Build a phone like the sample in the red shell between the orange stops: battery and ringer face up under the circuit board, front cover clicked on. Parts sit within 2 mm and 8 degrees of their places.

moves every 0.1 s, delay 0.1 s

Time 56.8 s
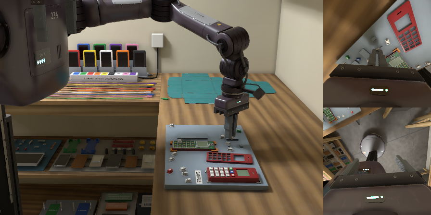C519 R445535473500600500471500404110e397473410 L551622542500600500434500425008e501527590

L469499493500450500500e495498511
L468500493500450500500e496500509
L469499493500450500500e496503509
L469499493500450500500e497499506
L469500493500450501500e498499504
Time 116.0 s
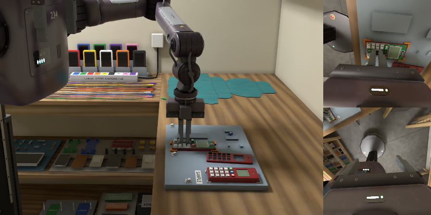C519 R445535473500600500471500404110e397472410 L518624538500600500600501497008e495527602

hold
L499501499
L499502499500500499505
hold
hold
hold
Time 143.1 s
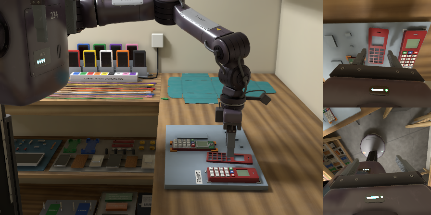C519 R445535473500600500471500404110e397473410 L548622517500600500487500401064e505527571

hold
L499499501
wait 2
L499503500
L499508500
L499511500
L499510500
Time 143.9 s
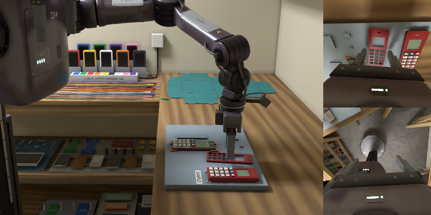C519 R445535473500600500471500404110e397472410 L549624517500600500487500401064e505528571

L499508500
L499505500
L499502500
hold
hold
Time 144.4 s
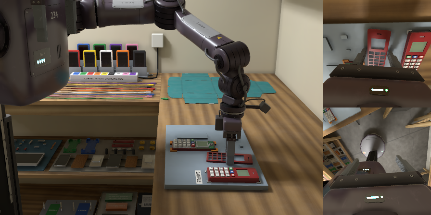C519 R445535473500600500471500404110e397472410 L549628517500600500487500401064e505530570

L499499500500500500492
hold
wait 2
L499496501
L499489501500500499497
L495485503500499499500
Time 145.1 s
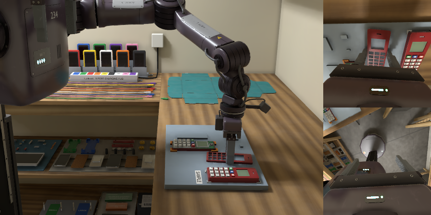C519 R445535473500600500471500404110e397473410 L549627517499600500487500401058e505530570

L488487509500498500500
L478492519500497500500
L467496528500496500500
L461499533500496501500
L461499533500495501500
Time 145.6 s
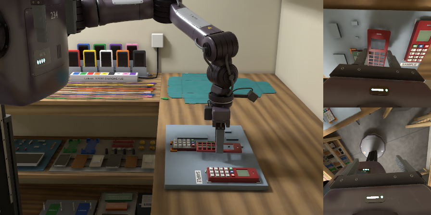C519 R445535473500600500471500404110e397473410 L540622525501600500492500400058e503527584

L467500527500496500500e485497534
L477500518500497500500e489497522
L487501509
L495502503
L498502501
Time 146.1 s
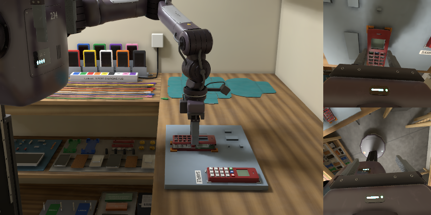C519 R445535473500600500471500404110e397473410 L525622538500600500498500400058e496527600

hold
hold
hold
L500503499
L500506499
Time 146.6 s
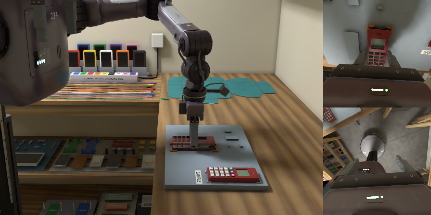C519 R445535473500600500471500404110e397473410 L524623538500600500498500400058e496527600

L499506500
L499503500
L499501500
hold
hold
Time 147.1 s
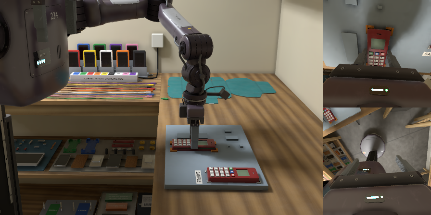C519 R445535473500600500471500404110e397473410 L525626538500600500498500400058e496528600

hold
L499500500500500500510
L499500500500500500504
hold
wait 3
L499497500
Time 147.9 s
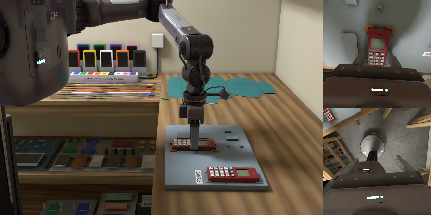C519 R445535473500600500471500404110e397473410 L525626538500600500498500400062e496528599

L499493500
L502492500
L509496500
L510499500
hold
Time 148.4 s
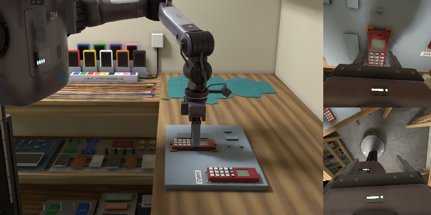C519 R445535473500600500471500404110e397473410 L527624538500600500498500400062e496527599

hold
L499499500500500500480
hold
hold
hold
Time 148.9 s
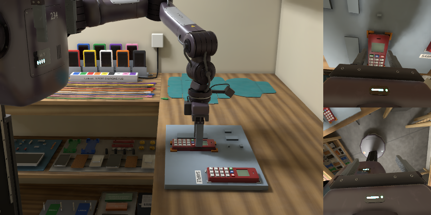C519 R445535473500600500471500404110e397473410 L528624538500600500498500400062e497527599

hold
hold
hold
L499502500
L499504500
L499504500
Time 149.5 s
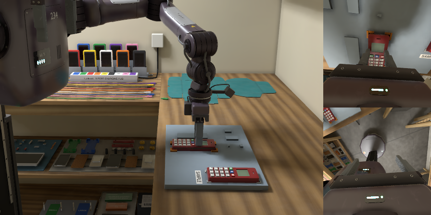C519 R445535473500600500471500404110e397473410 L528624538500600500498500400042e497528599

L499505499
L499507500
L499509500
L499510500
L499512500
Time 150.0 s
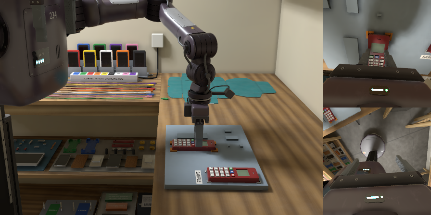C519 R444535473500600500471500404110e397473410 L528625538500600500498500400042e497528598

L499514500
L498516500
L498517501
hold
hold
L498508501
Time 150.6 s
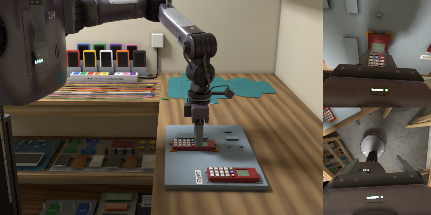C519 R444535473500600500471500404110e397473410 L528625538500600500498500400042e497528598

L498500501
L498497500
L498496500500500499524
L498496500
hold
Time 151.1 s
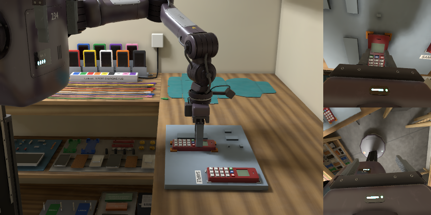C519 R445535473500600500471500404110e397473410 L528624538500600500498500400042e497528598

L499498500
hold
hold
L499500500
L499502500
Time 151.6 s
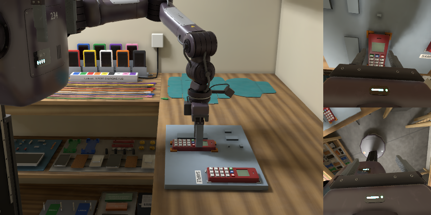C519 R445535473500600500471500404110e397473410 L528624538500600500498500400066e497528599

L499504500
L499504500
L499503500
hold
hold
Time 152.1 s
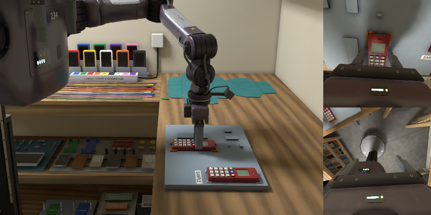C519 R445535473500600500471500404110e397473410 L528626538500600500498500400066e497529598

L499500500500500500489
hold
hold
hold
L499499501
L499497501
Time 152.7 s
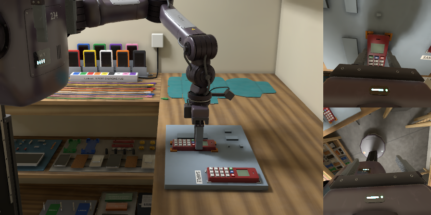C519 R445535473500600500471500404110e397473410 L528626538500600500498500400058e497529598

L499496501500500500496
hold
hold
L499498501
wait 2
L499500501
L499502501501500500510
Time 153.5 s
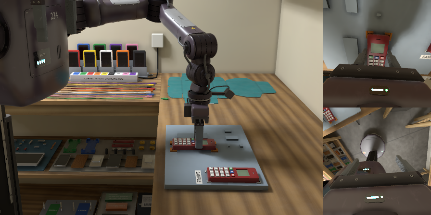C519 R445535473500600500471500404110e397473410 L528625538500600500498500400058e497529599

L499502501501500500508
hold
hold
hold
L499495499
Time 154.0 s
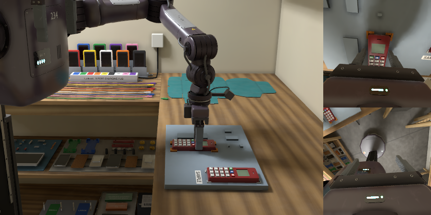C519 R445535473500600500471500404110e397473410 L528626538500600500498500400066e497529598

L499491499500500500540
L499487500499500500540
L498483500500500500540e499491501
L494474500500500500540e498480499
L491465499500500500539e495471501
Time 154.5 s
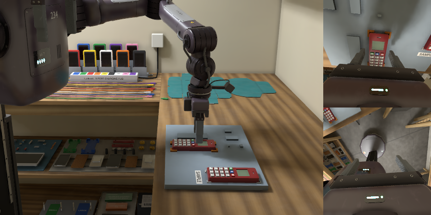C519 R445535473500600500472500404110e397472410 L528619538500600500498500400078e496526599

L487462500e492469503
L484465500e491472503
L486474500e493481503
L490484500
L495493500
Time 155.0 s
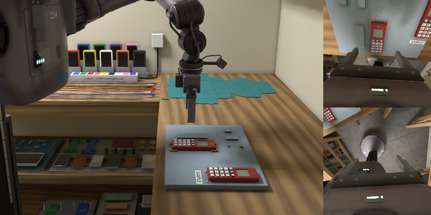C519 R445535473500600500471500404110e397472410 L521602538500600500498500400110e492512602

L499497500
hold
hold
hold
hold
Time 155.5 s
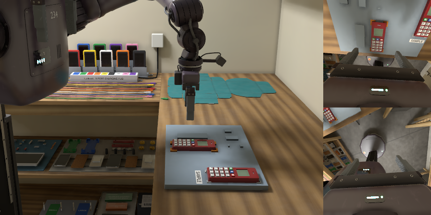C519 R445535473500600500471500404110e397472410 L521601538500600500498500400110e491511602

L498500499
hold
hold
hold
hold
hold
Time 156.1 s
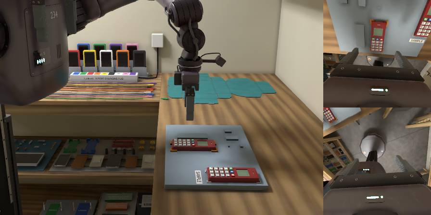C519 R445535473500600500471500404110e397472410 L521601538500600500498500400110e491511602

hold
hold
hold
hold
hold
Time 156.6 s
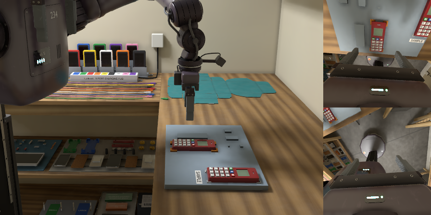C519 R445535473500600500471500404110e397472410 L520601538500600500498500400110e491511602

done
